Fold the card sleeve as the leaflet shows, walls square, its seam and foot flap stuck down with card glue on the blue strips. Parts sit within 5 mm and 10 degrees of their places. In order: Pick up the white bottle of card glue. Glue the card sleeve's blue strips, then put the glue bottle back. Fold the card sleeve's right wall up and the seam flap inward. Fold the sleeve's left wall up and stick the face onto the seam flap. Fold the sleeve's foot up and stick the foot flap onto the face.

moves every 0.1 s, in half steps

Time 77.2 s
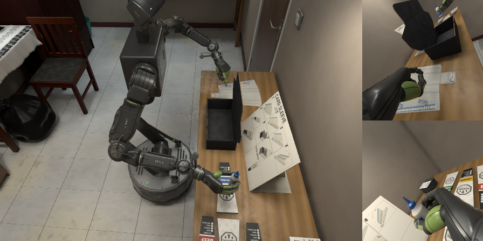C547 R550732378596518523523501403031t516522624i520568625m504568625r488568622l472564609e425721412 L558755574511598482451521585000t533422595i528390621m505460564r490462559l478462554e483691644

R564528450498512501500t500518496i500489497m500495499r500498500e580522495
R569526465500508500500e584522500 L498500501
R571526473501506502500e585520504 L499508496501500502500
R572526475501506502500r500497499e587516508 L498518492503500501500
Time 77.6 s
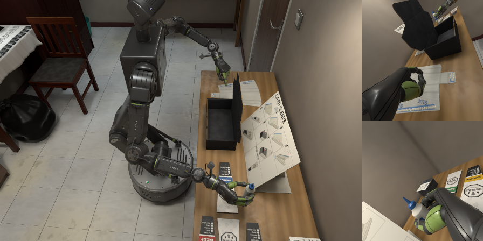C547 R564738369597518517517500402031t515522624i521567625m504568626r488568623l472564609e443726412 L558755574510598482451520585000t533422595i528390621m505460564r490462559l478462554e483691644

R572526475500506500500e590514513 L499526490504498501500
R572526475500506500500 L498530488505498503500
R569526473499506503500 L498534486503498503500
R564526477499506503500 L498532486503498503500
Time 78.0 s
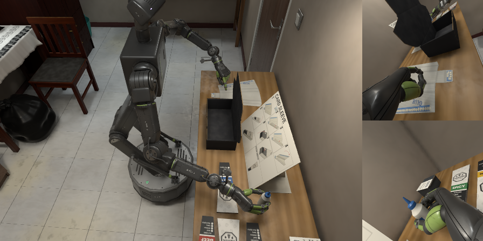C547 R580744362597518513513500401031t515522624i521567625m504568626r488568622l472564609e464728416 L558762571509599485449517585000t533422595i528390621m505460564r490462559l478462554e485695642

R546534485 L496528489505500503500
R525540494500502500500 L498522492
R508532499 L499520496
R501522502 L496518499500498500500
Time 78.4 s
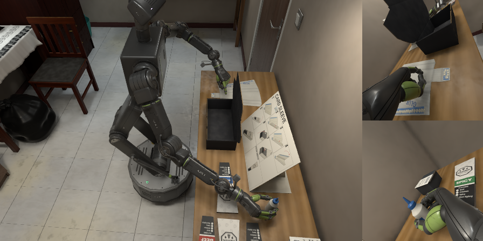C547 R587752360598519511511500401031t515522624i521567625m504568626r488568622l472564609e478728423 L558768569507599488449514585000t533422595i528390621m505460564r490462559l478462554e487698640

R496514501 L495516504
R499510503 L494514506
R498508501 L497508505
R499510503
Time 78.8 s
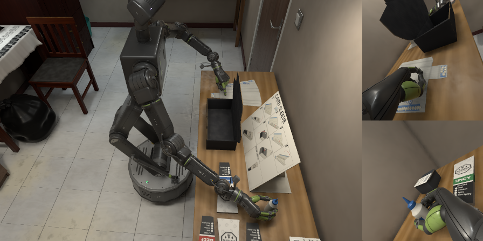C547 R587754360598518511511500401031t516522625i521567625m504568625r488568622l472564609e481727424 L558771570508599487448515584000t533422595i529389621m505460564r490462559l478462554e487699639

R499510503 Li500502501
hold
hold
R499498498500500500500t498518496m500496499 Li500503501
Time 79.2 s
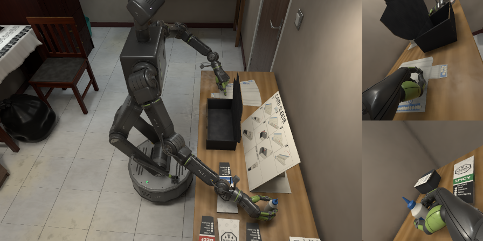C547 R587754360598518511511500401031t516522625i521567625m504568625r488568622l472564609e481727424 L558771570508599487449515584000t533422595i529388621m505460564r490462559l478462554e487699639

hold
R498500501 Li500503501
Li499503501
Li499503501
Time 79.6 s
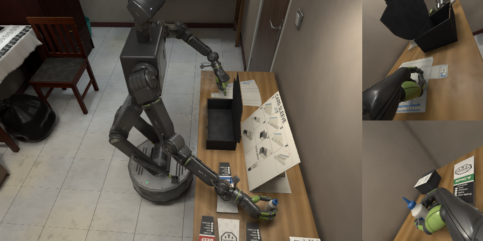C547 R587754359598518511511499401031t516522625i521567625m504568626r488568622l472564609e481727424 L558771570508599487449515584000t533422595i529389621m505460564r490462559l478462554e487699639

hold
R498498501
Li499504502
hold
hold
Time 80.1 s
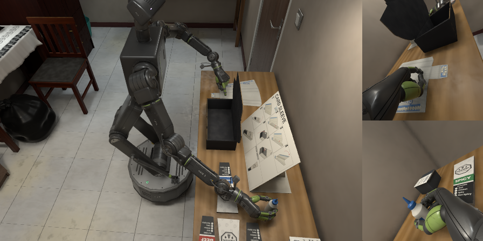C547 R587754359598518511511500401031t515522625i521567625m504568626r488568622l472564609e481728424 L558771570508599487449515584000t533422595i529390621m505460564r490462559l478462554e487699639

Rt499515497i500491498 L498506513503506501500
Rt499506499i500496499m500498499r500499500 L498508526503512501500
Rt500499500i500501500m500501500r500501500l500501500 L500508538503516501500
Rt500497500i500503500m500503500r500503500l500503500 L501506548503518501500
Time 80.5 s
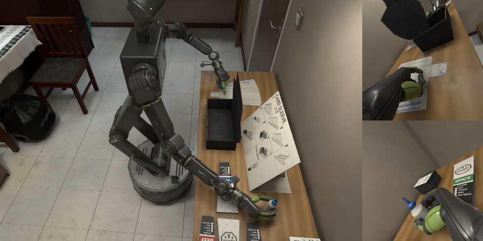C547 R587754359598518511511500401033t515520625i521568625m504568625r488568622l472564609e481728424 L558771574507599487455515588000t533422595i529387620m505460564r490462559l478462554e486700639

Rt500496500i500505500m500505500r500505500l500505500 L502504552503520501500i499508503
Rt500488500i500516500m500515500r500512500l500518501 L500504552503520501500
Rt500484500i500519500m500517500r500519500l500523500 L500504551503520501500i499509503
R496494501t500489500i500514500m500514500 L500504551503522501500
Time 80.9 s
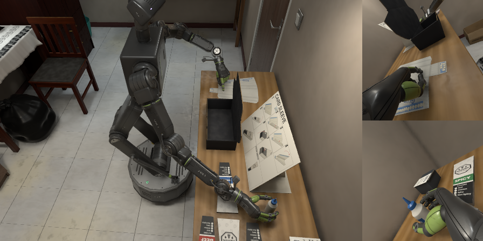C547 R587754359598518511511500401057t515510625i521582626m504582626r487580622l472581610e481728424 L559771584505599486468515593000t533422595i529387620m505460564r490462559l478462554e486700639

R481494500501500502500r500509499 L502504550502522499500
R465490497l501503499 L502504550504522499500i499509503
R454472494 L500504552504520501500i499510503
R452454495t500501500 L500504551504520501500
